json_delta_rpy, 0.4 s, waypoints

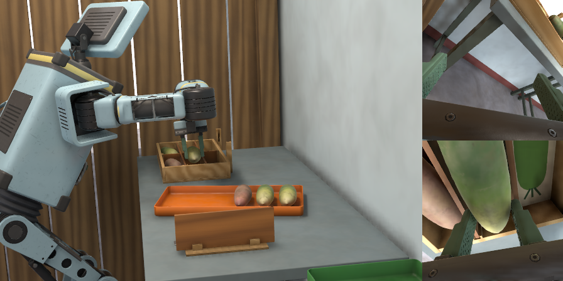R 435 -227 76, -3 -25 -97, 91 -41 7, 45. L 200 264 -6, 77 -58 -27, -36 -75 56, 110. Base. Camera -596 -2115 585, 49 84 -21, 86 -51 -5

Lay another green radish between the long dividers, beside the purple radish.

{"right": {"position": {"x": -1.1, "y": -2.5, "z": -4.8}, "rotation": {"roll": 0.0, "pitch": 0.0, "yaw": 0.5}, "grip": 0.31}, "left": {"position": {"x": -0.1, "y": 0.1, "z": 0.0}}, "base": {"forward": -0.1, "left": -0.2, "turn_left": 0.0}}
